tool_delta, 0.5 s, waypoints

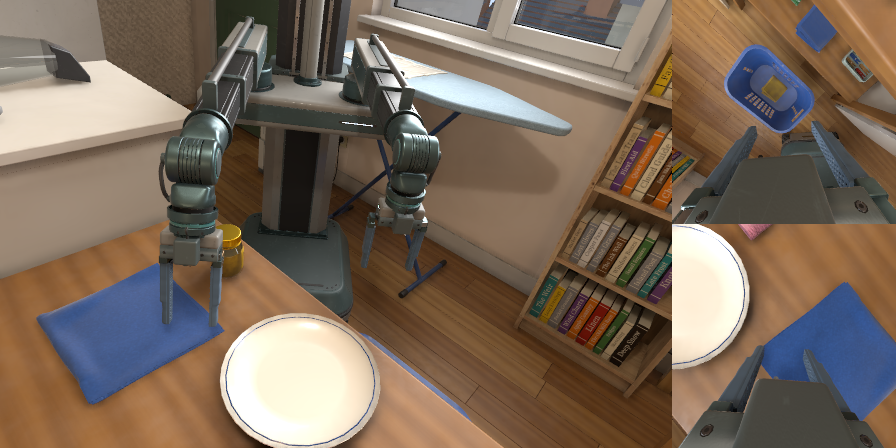R -157 509 459, 2 94 -33, -100 0 -4, 57. L 172 522 657, 0 100 0, -100 0 -6, 80. Camera 545, 7 56 83, 99 -13 0

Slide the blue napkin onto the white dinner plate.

R494508498500500500500 L500500500
